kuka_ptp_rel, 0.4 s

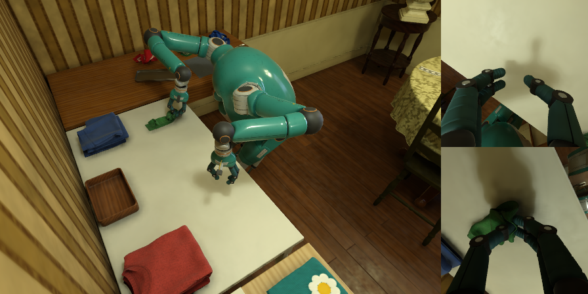R joints 133 44 -85 130 89 -88 -46, 374 -28 39, 24 -9 -97, -91 31 -26, 0, tips 0 -8 146, 12 5 147, -12 5 147. L joints 118 142 -83 125 -71 90 -22, 285 499 102, 0 -1 -100, 85 -52 1, 30, tips 0 24 146, 12 -23 146, -12 -23 147. Torso joints 317. Base. Camera 492 1160 958, -20 -68 -71, -96 29 -1

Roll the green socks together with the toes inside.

R: PTP_REL {A1 -3.67, A2 5.09, A3 3.99, A4 -6.49, A5 8.38, A6 2.85, A7 -17.65}
R: GRIP(0.6)
L: GRIP(30.3)
